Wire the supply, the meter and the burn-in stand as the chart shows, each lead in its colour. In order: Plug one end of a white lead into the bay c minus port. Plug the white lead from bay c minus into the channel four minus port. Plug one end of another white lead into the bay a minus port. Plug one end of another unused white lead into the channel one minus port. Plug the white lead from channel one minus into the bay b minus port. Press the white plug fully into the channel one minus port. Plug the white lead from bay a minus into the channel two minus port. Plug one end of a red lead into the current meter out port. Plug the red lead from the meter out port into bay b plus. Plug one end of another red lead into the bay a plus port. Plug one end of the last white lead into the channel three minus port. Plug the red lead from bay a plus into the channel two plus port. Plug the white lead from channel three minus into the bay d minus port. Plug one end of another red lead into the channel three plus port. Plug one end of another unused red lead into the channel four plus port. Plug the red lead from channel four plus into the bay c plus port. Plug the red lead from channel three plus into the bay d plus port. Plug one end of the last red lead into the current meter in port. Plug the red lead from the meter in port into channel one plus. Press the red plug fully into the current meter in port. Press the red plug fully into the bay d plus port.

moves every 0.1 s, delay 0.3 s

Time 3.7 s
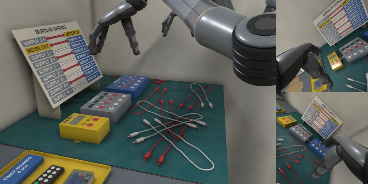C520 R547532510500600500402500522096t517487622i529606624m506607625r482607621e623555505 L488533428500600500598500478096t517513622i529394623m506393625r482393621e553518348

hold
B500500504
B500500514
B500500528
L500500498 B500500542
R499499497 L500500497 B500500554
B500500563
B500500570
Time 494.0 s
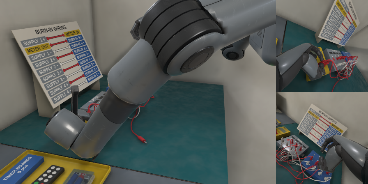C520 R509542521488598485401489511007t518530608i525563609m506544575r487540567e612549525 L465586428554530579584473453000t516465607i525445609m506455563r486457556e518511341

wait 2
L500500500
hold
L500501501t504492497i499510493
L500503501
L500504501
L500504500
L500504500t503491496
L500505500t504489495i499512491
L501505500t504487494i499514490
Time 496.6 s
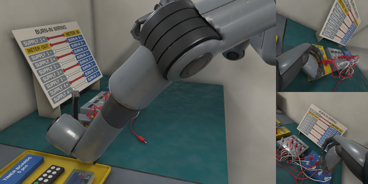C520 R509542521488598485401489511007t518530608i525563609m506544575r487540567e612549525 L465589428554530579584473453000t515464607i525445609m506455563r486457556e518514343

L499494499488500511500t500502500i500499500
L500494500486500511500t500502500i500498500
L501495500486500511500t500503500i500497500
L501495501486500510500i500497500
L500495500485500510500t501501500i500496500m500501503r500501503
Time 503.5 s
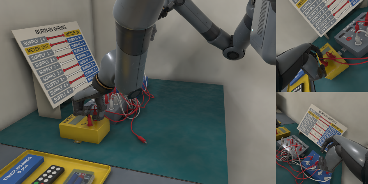C520 R509542521487598485401489511007t518530608i525563609m506544575r487540567e612549525 L466588426497600503593504463007t518471608i525439607m506456574r487459566e512484349

L490472492500497502500i501494502
L489464492499494504500e506482491
L501471496497491502500i500500499e504485496
L507478500495487502500i500504498e500488507
L511484504493485503500i500505498e497488516
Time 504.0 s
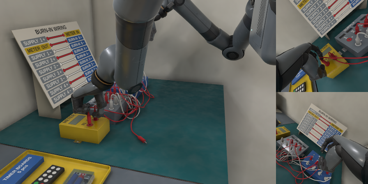C520 R509542521488598485401489511007t518530608i525563609m506544575r487540567e612549525 L463580424496600502594504465009t518470608i526433611m506456575r487460567e514477346

L514489505491484504500e494491524
L518494505489484504500e492495530
R501500500 L521496505488485503500e492497534
L523498503487486503500e494497537
R500500500 L523498503486486503500
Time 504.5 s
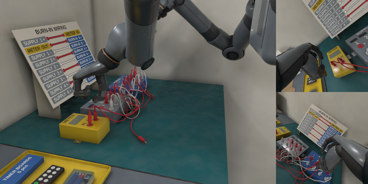C520 R509542521488598485401489511007t518530608i525563609m506544575r487540567e612549525 L468570424492599489599507489007t518470608i525437609m506456575r487460567e512472354

L524499502485486502500
L526500502485487501500
L527503501485487500500e500504541
R500500499 L527507500485487500500e502506542
L527513500486487499500
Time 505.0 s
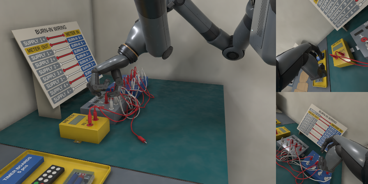C520 R509542521488598485401489511007t518530608i525563609m506544575r487540567e612549525 L480568424494593464599512513007t518470608i525437609m506456575r487460567e510473374

L528520500486487498500
L527527498486488497500e508520541
L526532497487489497500e512519543
L522531498490491498500e510525531
L519529498493494498500e507527520
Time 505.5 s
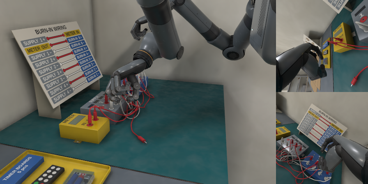C520 R509542521488598485401489511007t518530608i525563609m506544575r487540567e612549525 L495575424507580440593516532007t518470608i525437609m506456575r487460567e512481395

L512520497496496499500e505520511
L506512497498498500500e502511503
L502505499
L501502500
L500500501500500499500
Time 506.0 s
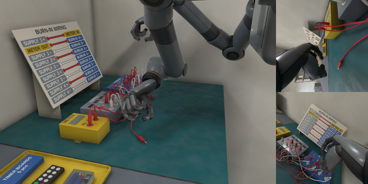C520 R509542521488598485401489511007t518530608i525563609m506544575r487540567e612549525 L505588422517570431589519541007t518470608i525437609m506456575r487460567e516492405

L500500500
L500500499500500500500
hold
L500501500
L500508501
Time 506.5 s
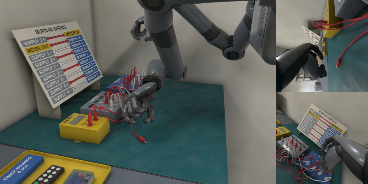C520 R509542521488598485401489511007t518530608i525563609m506544575r487540567e612549525 L506589422518570430589518541007t518470608i525437609m506456575r487460567e516493405

L500517501500500501500
L500525502
L500529502500501501500
L500525501
L500517501
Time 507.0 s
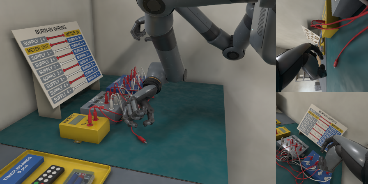C520 R509542521488598485401489511007t518530608i525563609m506544575r487540567e612549525 L506594422517570430589519541007t518470608i525437609m506456575r487460567e517498407

L500511500
L500507500
hold
L501502500500500500500t501502500i500501500
Lt501498499i500504499m500500499r500500498
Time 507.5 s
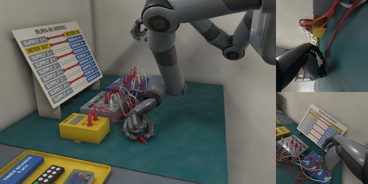C520 R509542521488598485401489511007t518530608i525563609m506544575r487540567e612549525 L505604423516569430589520541007t517470608i525437609m506456575r487460567e520506408

Lt501494498i499508497m500500497r500500497
Lt502491496i499511495r500500497
Lt502488495i499512494m500500497r500500497
Lt502489495m500500497r500500497
Lt502488495i499511495m500500497r500500497
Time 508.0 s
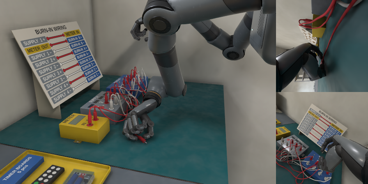C520 R509542521488598485401489511007t518530608i525563609m506544575r487540567e612549525 L505605423516569430589520541001t517467606i525442607m506456573r487460565e520506409

L500502499t503488494m500500497r500500497
L500502499t503487494i499512494m500500497r500500497
L501501499i499512494m500500497
L501498499m500500497r500499498
L500495499
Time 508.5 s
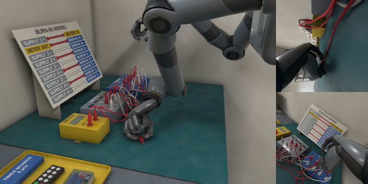C520 R509542521488598485401489511007t518530608i525563609m506544575r487540567e612549525 L505605423516570430589521540000t516465607i525443607m506456568r487460560e520506409

L500489499i499512494m500499498r500499499
L501486500t503492496i499508496m500499498r500499499
L500490500t503494497i500506497
Lr500499499e500495501
hold
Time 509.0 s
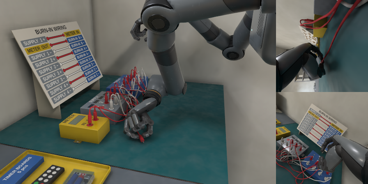C520 R509542521488598485401489511007t518530608i525563609m506544575r487540567e612549525 L505601423516570430589520541000t516465607i525443608m506456564r487458557e518503408

hold
hold
hold
hold
hold
L498495503501502500500t502493496i499507496
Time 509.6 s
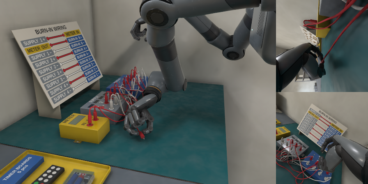C520 R509542521488598485401489511007t518530608i525563609m506544575r487540567e612549525 L505600422516569430589520541000t517466607i525443608m506455563r486457556e518502408

L496488506503504501500t502490496i499509495
L493479511506508502500t503490495
L491472514508511502500t503489495i499510494
L488470517510513501500t503488494i499512493
L487472517512514501500e495465489
L487475516513515501500t504485493i499514492e496467487
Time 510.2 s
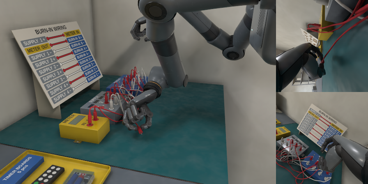C520 R509542521488598485401489511007t518530608i525563609m506544575r487540567e612549525 L503594426509574433592519534000t516465607i525443608m506455563r486457556e516493406

L487479515512515500500t504487494i499511493e496471483
L487482514512514499500t504485492i499513491e496476481
L487485513513514499500t504486493i499513492e496478478
L488487512513514498500t503489495i499510494
L488488511513514497500
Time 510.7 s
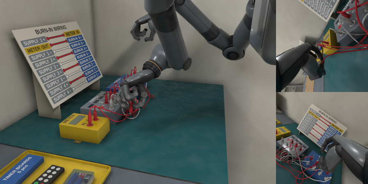C520 R509542521488598485401489511007t518530608i525563609m506544575r487540567e612549525 L495580436492587451598515512000t516465608i525444609m506455563r486457556e514476398

L488489511513514497500t504486493i499512492
L488490511513514496500t504487494i499511493
L487492511513513495500t504485492i499514491
L487494511513513494500t505483490i499516489
L487496510513512493500t505481489i499517488e499499472
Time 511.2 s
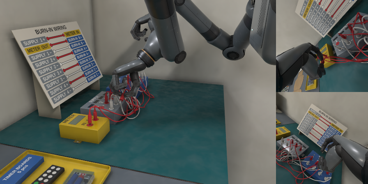C520 R509542521488598485401489511007t518530608i525563609m506544575r487540567e612549525 L489574443487596476599511489000t516465608i525444609m506455563r486457556e512468384

L486498511513512493500t505479487i498519486
L484500512514511492500t506477485i499521484
L484502511514510491500
L484504511514510490500
L484506511514509489500
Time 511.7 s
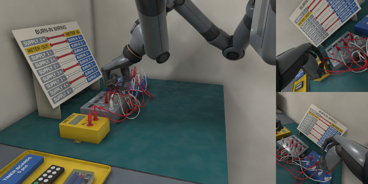C520 R509542521488598485401489511007t518530608i525563609m506544575r487540567e612549525 L482572450496600502594504467000t516465608i525444609m506455563r486457556e511470369

L484508510513509489500
L485508510513509489500
L487509510512509488500
L488510509512509487500
L490512508512509487500
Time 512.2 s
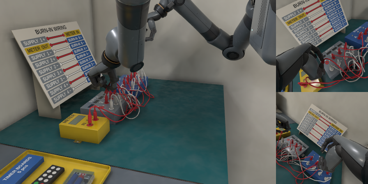C520 R509542521488598485401489511007t518530608i525563609m506544575r487540567e612549525 L474574457517595525587497451000t516465608i525444609m506455563r486457556e510479362

L492512507511509487500
L493512505510508487500t506480488i499518486
L495511505509507488500t506481489i499518487e498522520
L498509503506505492500e499523511
L499505501504504495500t505484491i499515490e500516507
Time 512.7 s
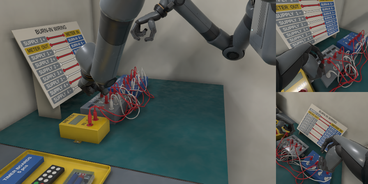C520 R509542521488598485401489511007t518530608i525563609m506544575r487540567e612549525 L470580462544581539575490435000t516465608i525444609m506455563r486457556e508486372

L499502500t504488494i499512493m500499499r500499499e500510502
Lt504489494i499511493e500506498
hold
Lm500501501
hold
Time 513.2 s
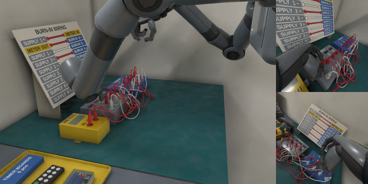C520 R509542521488598485401489511007t518530608i525563609m506544575r487540567e612549525 L469583463556572541569487429000t516465608i525444609m506455563r486457556e508494375

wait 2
L500500500
L500502500500500499500
L500504500t504490495i499510494r500501501
L501506500
L501506500501500500500i499509494
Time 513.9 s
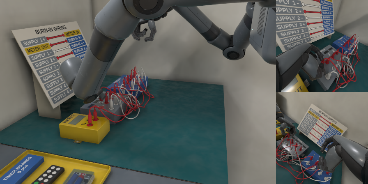C520 R509542521488598485401489511007t518530608i525563609m506544575r487540567e612549525 L469583463556572541569487429000t517465608i525444609m506455563r486456555e508494375

L500505500
L500505500
L500505500
L500505500
L500505500
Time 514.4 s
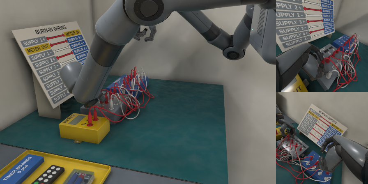C520 R509542521488598485401489511007t518530608i525563609m506544575r487540567e612549525 L469586463556571542569487429000t517466608i525444609m506455563r486457556e508497376

L501506500
L501506500t503488494i499511493
Lt502486493i499512492
L500503500t502484492i499514491
L500503500t503483491i499515490
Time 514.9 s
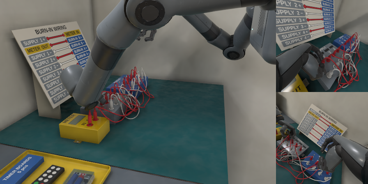C520 R509542521488598485401489511007t518530608i525563609m506544575r487540567e612549525 L469589463556571542569488429000t518466608i525444609m506455563r486457556e509499377

Lt503481489i499517488
Lt503480489
hold
hold
hold
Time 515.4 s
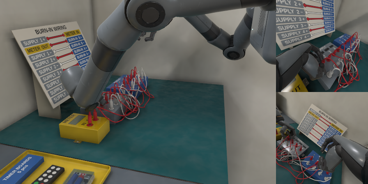C520 R509542521488598485401489511007t518530608i525563609m506544575r487540567e612549525 L469589463556571542569487429000t518466608i525444609m506455563r486457556e509500377

hold
hold
L500500500497500502500t503483491i499516490
L500497500495500506500t501493497i499507496
L501495500493500511500t500501500i500499500
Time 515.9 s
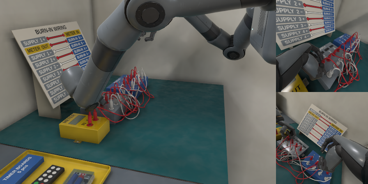C520 R509542521488598485401489511007t518530608i525563609m506544575r487540567e612549525 L469589463556571542569487429000t518466608i525444609m506455563r486457556e509500377

L501493500491500514500
L501492500490500516500t500502500i500498500
L502492501490500516500t501503500i500498500
L502493502490500516500
L502494502490500516500t500501500i500498500m500501504r500501504
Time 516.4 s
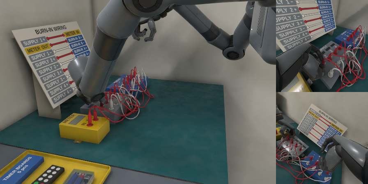C520 R509542521488598485401489511007t518530608i525563609m506544575r487540567e612549525 L469587463540586531571492430001t517467608i525442609m506455563r486457556e508491374

L501496501490500516500t500499500m500500506r500501505
L501497501490500516500m500499507r500501505
L502499501490500516500m500500506r500501505
L502499501491500514500m500501505r500501505
L502499501494500509500
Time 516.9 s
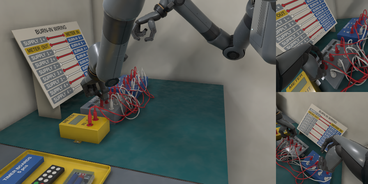C520 R509542521488598485401489511007t518530608i525563609m506544575r487540567e612549525 L468585463512598513573500431004t518468608i525440609m506456569r487459561e508483376

L500500500497500504500m500500502
Lr500500501
hold
hold
hold
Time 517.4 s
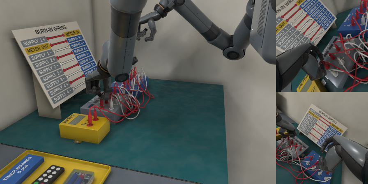C520 R509542521488598485401489511007t518530608i525563609m506544575r487540567e612549525 L468585463497600503572504431003t518468608i525440609m506456574r487460566e509480380

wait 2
L501500500t500499500i500502500
Lt500494497i499506497m500500499r500500499
L501500500t500498500i500502500m500500501r500500501
L501500500t500497499i500503499m500501500r500501500
L501501500t501490495i499509495m500500498r500500498
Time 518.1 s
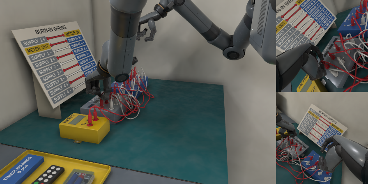C520 R509542521488598485401489511007t518530608i525563609m506544575r487540567e612549525 L468585463498600504572504431000t518466607i525442608m506456574r487460566e509480380

L500504500t503482490i499516489m500500497r500500497
L500507500t502485492i499513492m500500497r500500497
L500509499t501489495i499510495m500500497r500500497
L500512498t501493497i499507497m500500497r500500497
L500515497m500500497r500500497
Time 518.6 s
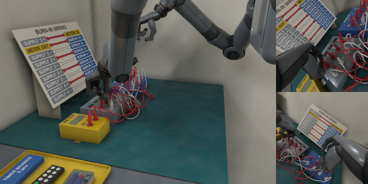C520 R509542521487598485401489511007t518530608i525563609m506544575r487540567e612548525 L468585463497600504572505431000t517463606i525445607m506456572r487460564e509481379

L499514497t502494498m500500497r500500497
L500515497m500500497
L500514498t502492498m500500497r500499497
L500516498t502491498i499509496m500500497
L500518498t503489497i499510495
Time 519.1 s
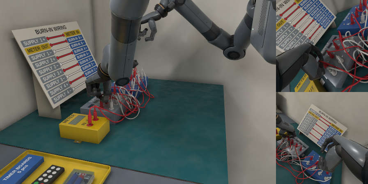C520 R510542520487598485401489511007t518530608i525563609m506544575r487540567e612549525 L468587462497600504572505431000t516463605i525445608m506456567r487460559e508483379

L500519498t503487496i499512494m500499498r500499499
Lt503486495i499513493
Lt504484494i499514492r500498499
Li499515492
Lt504483494
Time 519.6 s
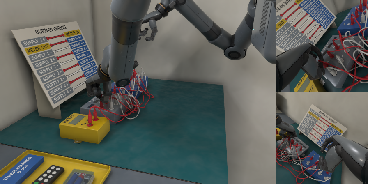C520 R510541520487598485401489511007t518530608i525563609m506544575r487540567e612549525 L468588462497600505572506431000t516464604i525444607m506455563r487458557e508484378

L499518499
Lt504485495
hold
L500515499
L500510499
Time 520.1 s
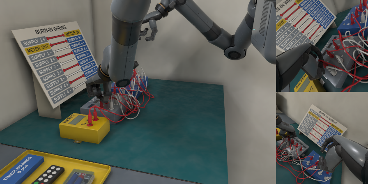C520 R510541520487598485401489511007t518530608i525563609m506544575r487540567e612549525 L469588462497600505572506431000t516463604i525446606m506455563r486457556e508485378

L500507499t503486496i499512494
L500504500t503487496
L501503500t503489497i499510495
Lt502491497i499508495
Lt502494499i499506497
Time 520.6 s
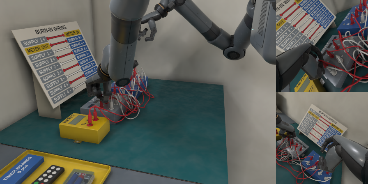C520 R509542521487598485401489511007t518530608i525563609m506544575r487540567e612549525 L469587462498600504572505431000t516462605i525446607m506455563r486457556e508483378

Lt502496499i500504498
Lt502497500i500503499
L500502500t502498500i500502499m500500501r500501501
L500500500t501502501i500498500m500501505r500502504
L500499500t501507502i501493501m500501509r500501507
Lt500508502i501492501m500499508r500502509
L499498500i501492501m500500506
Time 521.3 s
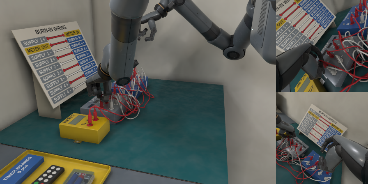C520 R509542521488598485401489511007t518530608i525563609m506544575r487540567e612549525 L469587462498600504572504431000t517462606i525446608m506455564r486457557e509482379

L498496500i501492501m500500504
L496492500i500493502
L493486499i500493502m500500501
L490478497
L486468494501498502500
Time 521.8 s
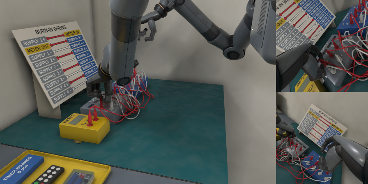C520 R509542521488598485401489511007t518530608i525563609m506544575r487540567e612549525 L469587461499600503572503431005t517470608i525440608m506456575r487460566e509482378

L483464486501496502500
L491475476500494500500
L491482468500492500500e504487472
L491487460500490500500i500501500e504497459
L493493455499489500500i500502499e505504455
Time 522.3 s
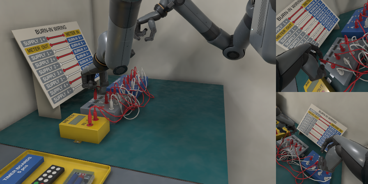C520 R509542521488598485401489511007t518530608i525563609m506544575r487540567e612548525 L465576457498600504574504433009t517470608i526434610m506456575r487460566e510471373

L495498454499489500500i500503499e507507455
L498504459500490500500e507511463
L500511466500491500500i500502500
L502518478500494500500
L503522490500497500500i500502500
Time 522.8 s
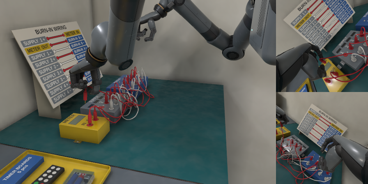C520 R509542521488598485401489511007t518530608i525563609m506544575r487540567e612549525 L462571435497600503586504449008t517470608i526436609m506456575r487460566e513473351

L504522498500498500500i500502499
L504518502
L504512503
L503507503
hold
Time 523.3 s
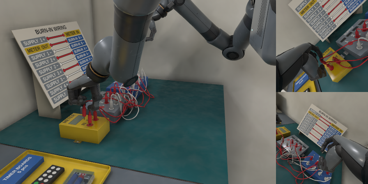C520 R509542521488598485401489511007t518530608i525563609m506544575r487540567e612549525 L463581427497600503590504456006t517470608i525438609m506456575r487460566e513481347

L501501500
L500501500
Li500500501
Li500500501
Li500499501
hold
